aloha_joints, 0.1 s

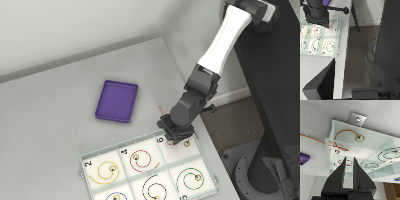R joints 45 47 73 29 104 22, 465 70 44, 53 19 -83, -33 94 0, 18. L joints -29 -37 138 74 53 77, 231 239 199, 35 -49 -80, -93 -31 -22, 75. Camera 618 646 1237, -7 -52 -85, -98 19 -3
[-0.509, -0.639, 2.402, 1.295, 0.928, 1.341, 1.00, 0.787, 0.819, 1.266, 0.505, 1.818, 0.378, 0.24]

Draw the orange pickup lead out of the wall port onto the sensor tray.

[-0.509, -0.639, 2.402, 1.295, 0.928, 1.341, 1.00, 0.780, 0.845, 1.288, 0.464, 1.816, 0.375, 0.24]
